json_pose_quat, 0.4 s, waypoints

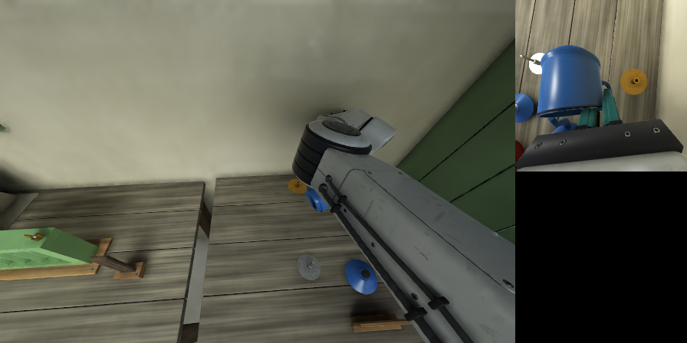R 842 -124 143, -6 46 -89, 99 17 2, 12. Base. Head -10 50. Camera 518 182 654, 63 -11 -77, -17 -98 0
{"arm": {"position": [0.842, -0.124, 0.143], "rotation": [0.176, -0.626, -0.743, -0.160], "gripper": 0.012}, "base": [0.000, 0.000, 0.000], "head": [-0.174, 0.873]}

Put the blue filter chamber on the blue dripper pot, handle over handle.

{"arm": {"position": [0.827, -0.150, 0.191], "rotation": [0.094, -0.746, -0.659, -0.001], "gripper": 0.000}, "base": [0.000, 0.000, 0.001]}
